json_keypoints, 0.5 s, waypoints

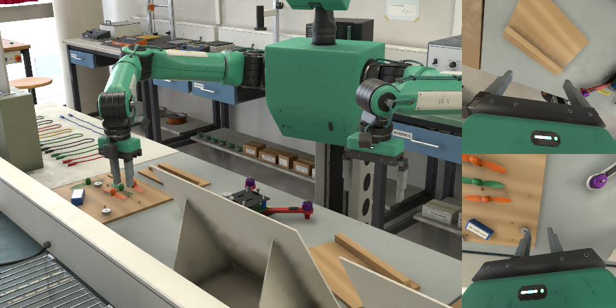R 696 -264 107, 0 0 -100, -7 100 0, 34. L 564 383 171, 0 0 -100, -3 -100 0, 110. Base. Camera 1688 824 680, -76 -56 -33, -58 81 -4
{"right": {"points": [696.5, -264.5, 227.1, 697.9, -291.0, 107.0, 694.1, -236.8, 107.2]}, "left": {"points": [564.3, 382.6, 291.3, 562.2, 318.1, 171.0, 566.7, 448.0, 171.5]}, "base": [0.0, 0.0, 0.000]}

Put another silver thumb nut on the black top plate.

{"right": {"points": [725.0, -312.8, 178.8, 735.9, -337.9, 58.9, 713.9, -288.2, 58.8]}, "left": {"points": [564.4, 382.7, 290.8, 562.2, 318.2, 170.5, 566.6, 448.2, 171.0]}}
